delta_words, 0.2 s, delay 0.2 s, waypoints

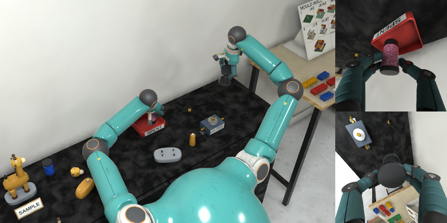R 278 1041 1438, -2 95 30, -32 -29 90, 46, tips 0 -32 145, 12 32 147, -12 32 147. L -57 1194 1329, 2 83 56, -100 0 4, 31, tips 0 23 145, 12 -25 147, -12 -24 146. Base. Camera 1299, 1 67 75, 100 -1 0

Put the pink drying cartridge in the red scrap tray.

R left 1 up 1 tipaway 0 close 14t500526492i500479495m500479495 L left 12 down 1 away 4 tipaway 0 close 15t500489497i500509498m500507498 B499500500
